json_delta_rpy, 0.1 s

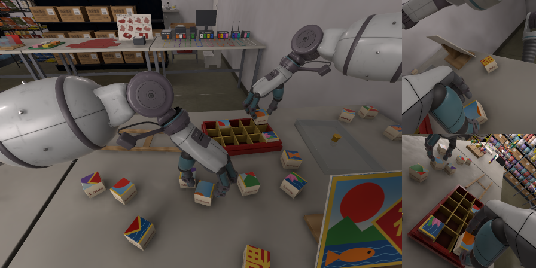R 712 -429 87, 8 -12 -99, 19 98 -10, 40, tips 21 28 153, 30 88 155, 6 88 154. L 496 -118 63, 0 0 -100, 58 81 0, 52, tips 21 -21 153, 30 -94 154, 6 -94 155. Base. Camera 267 -28 430, 73 -25 -63, -33 -94 0

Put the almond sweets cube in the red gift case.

{"right": {"position": {"x": -0.6, "y": 1.1, "z": -0.9}, "grip": 0.21}, "left": {"position": {"x": -0.2, "y": 0.2, "z": -2.2}}}
